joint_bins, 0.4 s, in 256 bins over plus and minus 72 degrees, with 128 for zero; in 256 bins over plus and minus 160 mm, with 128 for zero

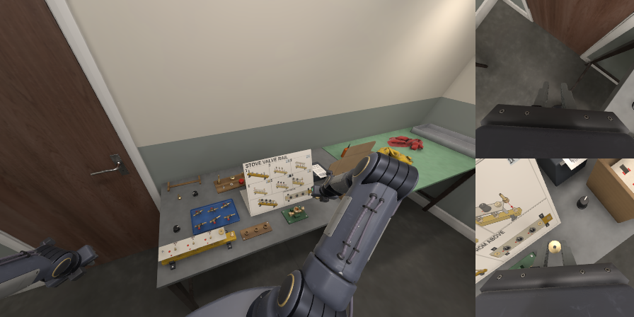R joints 50 34 -4 91 2 14 -25, 419 -625 96, 38 -25 -89, -54 -84 0, 24. L joints 37 24 11 116 -73 22 63, 435 421 131, 33 20 -92, 50 -86 -1, 24. Torso joints 572. Base. Head -20 39. Camera 53 -30 798, 73 -27 -62, -34 -94 0

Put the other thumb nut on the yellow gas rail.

137 112 152 152 122 132 101 1 128 128 128 128 128 128 128 55 128 128 128 128 128 128
